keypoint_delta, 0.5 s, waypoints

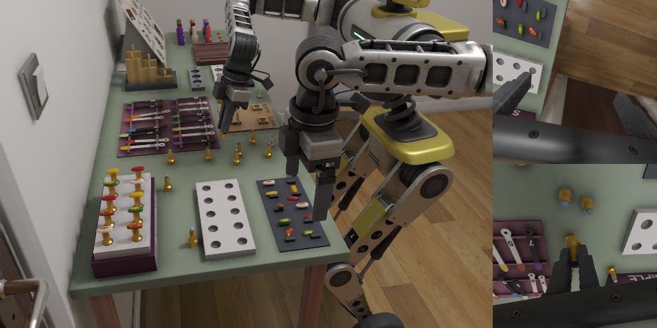R -55 531 929, -24 97 -10, 40 0 -92, 10. L 96 409 517, 0 100 0, 25 0 -97, 110. Base. Camera 636, 0 57 82, 100 -1 0

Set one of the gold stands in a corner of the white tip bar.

R514515385504500484499500505 L500500500500500500500500500 B500500500
